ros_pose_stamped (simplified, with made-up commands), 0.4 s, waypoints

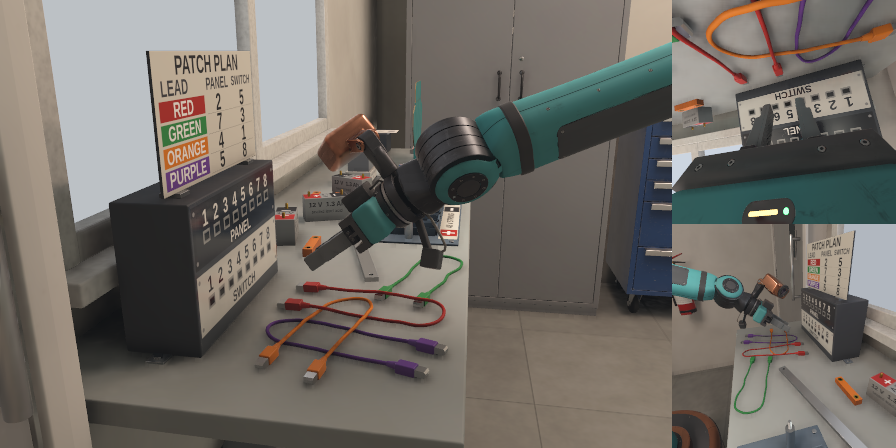R 639 -10 86, 78 -17 -61, 22 98 0, 32. Camera 526 750 349, 11 -95 -27, -99 -11 -2
pose: {position: {x: 0.6387, y: -0.0100, z: 0.0865}, orientation: {x: 0.098, y: 0.891, z: -0.048, w: 0.441}}
gripper: {position: 0.0316}

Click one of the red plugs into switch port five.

pose: {position: {x: 0.6721, y: -0.0198, z: 0.0169}, orientation: {x: 0.097, y: 0.891, z: -0.048, w: 0.442}}
